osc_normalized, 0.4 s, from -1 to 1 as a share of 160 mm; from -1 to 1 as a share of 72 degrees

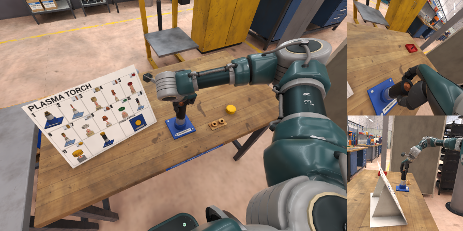R 504 -236 160, 1 0 -100, 51 -86 0, 42, tips 15 18 125, 24 74 126, 6 75 126, -10 41 56, -22 41 51. Base. Head -24 53. Camera 122 -34 660, 55 -24 -80, -40 -92 0

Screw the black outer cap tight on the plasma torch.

[-0.008, -0.006, -0.003, -0.001, 0.005, 0.572, -0.12, 0.000, -0.022, 0.000, 0.003, 0.038, 0.000, 0.000, 0.038, 0.001, 0.001, -0.006, 0.049, 0.003, -0.019, 0.029, 0.000, 0.000, 0.000, 0.000, 0.000]
